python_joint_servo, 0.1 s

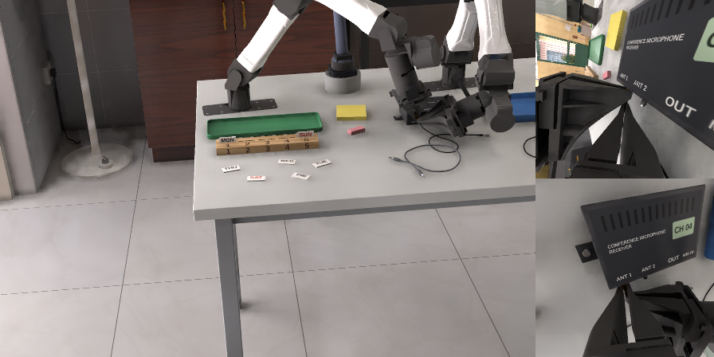R joints 52 37 79 47 82 59, 299 112 810, 6 32 -95, 9 94 32, 7. L joints 6 32 110 50 27 -10, 323 121 807, -20 -88 -44, 3 44 -90, 3. Camera 2025 -494 1624, -87 12 -48, 16 99 -5
right.servo_j([0.915, 0.642, 1.383, 0.819, 1.427, 1.033])
right.gripper.move(0.007)
left.servo_j([0.113, 0.563, 1.920, 0.878, 0.468, -0.173])
left.gripper.move(0.003)

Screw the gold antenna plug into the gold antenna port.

right.servo_j([0.917, 0.648, 1.370, 0.833, 1.432, 1.033])
right.gripper.move(0.002)
left.gripper.move(0.000)
